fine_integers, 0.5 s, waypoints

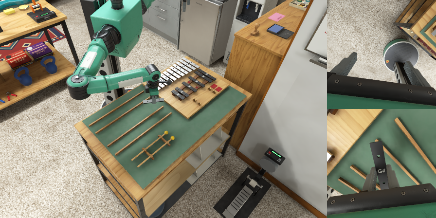R 433 -390 94, -1 -1 -100, 48 -87 0, 23. L 403 397 311, 0 0 -100, 0 -100 0, 110. Base. Camera 788 -1220 1054, -22 62 -76, 94 33 0
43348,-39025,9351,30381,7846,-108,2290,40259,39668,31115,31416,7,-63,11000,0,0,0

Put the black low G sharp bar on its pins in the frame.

53276,-24621,9305,31326,-1703,-34,1454,40267,39728,31065,31406,9,-51,11000,1,1,0
